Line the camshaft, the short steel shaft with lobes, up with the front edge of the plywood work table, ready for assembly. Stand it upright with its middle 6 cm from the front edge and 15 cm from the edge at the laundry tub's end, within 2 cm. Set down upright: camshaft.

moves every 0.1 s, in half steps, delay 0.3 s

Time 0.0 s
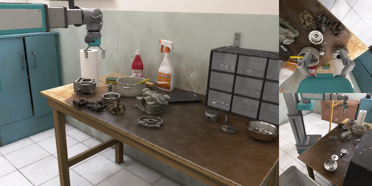C518 R445560554500600500400500506070e434511532

hold
R500500502502496496500
R503500508505490491500
R504498514510480483500
R506494519515468474500
R507488525516458466500
R508482531515450456500
R508474535510446450500
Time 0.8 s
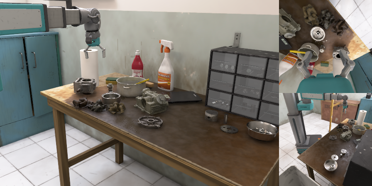C518 R446560556510599506401510495070e431511532

R508468537508446449500
R508464537502446449500
R508462537496446448500
R509460539492448447500
R511460541488450447500
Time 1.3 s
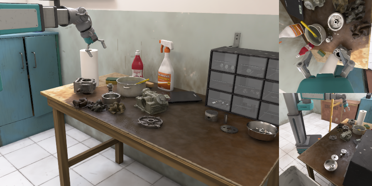C518 R448554565542586528427550454070e419511529

R509462541482452448500
R509464541476452449500
R509468541472454449500
R509470543468456449500
R509478545462458452500
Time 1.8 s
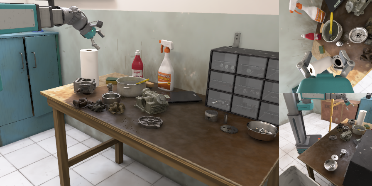C518 R451543577562565544488563424070e413511531

R509484545459458457500
R509490541459462461500
R508496533462468468500
R505498526471476477500
R504500518480482484500
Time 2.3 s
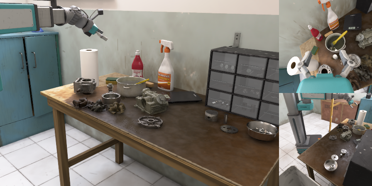C518 R453537589568553551544527414070e412511539

R501500510487490491500
R500500504496496497500
hold
hold
hold
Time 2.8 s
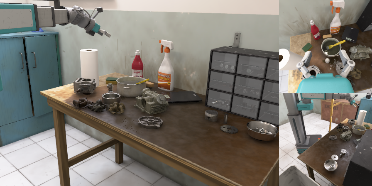C518 R454537594568553552561500421070e414511545

R500504500
R500514500e500514500
R500524500e500524500
R500532500e500532500
R500540500e500538500
R500548500e500544502
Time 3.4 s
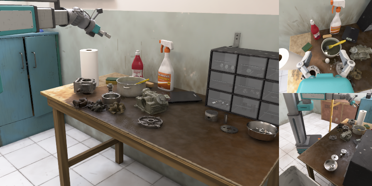C518 R454539594567552552561500421070e414513545

R500556500e502544504
R500556500e502544504
R500552500e500544502
R500552500e500544500
R500550500e500544500
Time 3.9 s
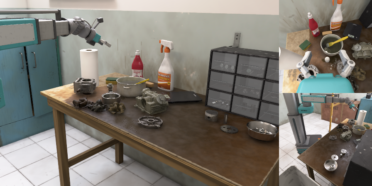C518 R454551594567554552561500421070e414524545

R500548500e500544500
R500548498e500544500
R500550498e500544500
R500550500e500544500
R500552500e500544502
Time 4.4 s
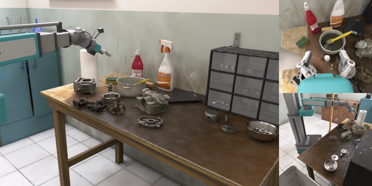C518 R454564594567554552561500421070e414536545

R500552500e500544502
R500550500e500544502
R500548500e500544500
R500550500e500544500
R500550500e500544502
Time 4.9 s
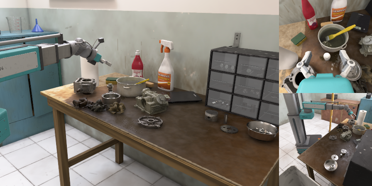C518 R454576594567554551561500421070e414549545

R500550500e500544500
R500550500e500544500
R500550500e500544500
R500550500e500544500
R500546500e498544500
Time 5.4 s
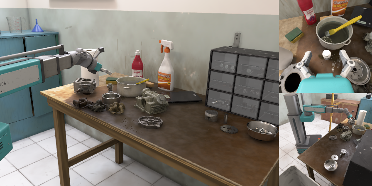C518 R454589594567554552561500421070e414561545

R500536500e498544498
R500526500e498532498
R500514500e500516500
R500504500
hold
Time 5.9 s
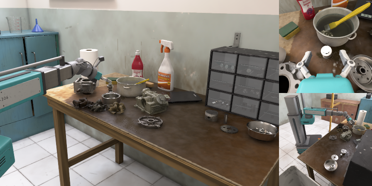C518 R454600594567552552561500421070e414574545

hold
hold
R504508502497500504485
R508516503493500509500
R513524507490502513500
R515528506488502516500
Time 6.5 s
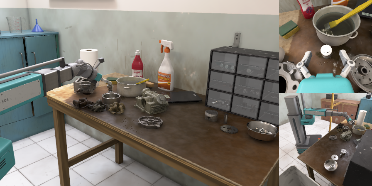C518 R454601594567553552561500421070e414576545

R515526506488502516500
R513522507491500513500
R509516505493500509500
R506510503495500507500
hold
